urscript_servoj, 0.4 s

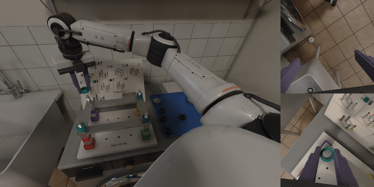R joints 102 27 -86 70 -92 94 48, 609 -180 231, 21 -2 -98, -10 -100 0, 31. L joints 118 52 -90 107 -67 105 -93, 400 240 286, 0 0 -100, -48 88 0, 128. Torso joints 387. Base. Head -46 37. Camera 131 -62 520, 56 -57 -60, -72 -70 0
servoj([1.7728, 0.4699, -1.5078, 1.2137, -1.6097, 1.6368, 0.8385]) # right
rq_move(193) # right
servoj([2.0537, 0.9102, -1.5726, 1.8675, -1.1656, 1.8389, -1.6257]) # left
rq_move(0) # left
set_torso([0.387])
set_base([0.000, 0.000, 0.0000])
set_head([-0.7991, 0.6479])

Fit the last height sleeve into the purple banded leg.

servoj([1.7582, 0.4794, -1.5119, 1.2310, -1.6187, 1.6196, 0.8462]) # right
rq_move(255) # right
servoj([2.0532, 0.9096, -1.5725, 1.8664, -1.1652, 1.8387, -1.6260]) # left
set_base([0.000, 0.000, -0.0001])
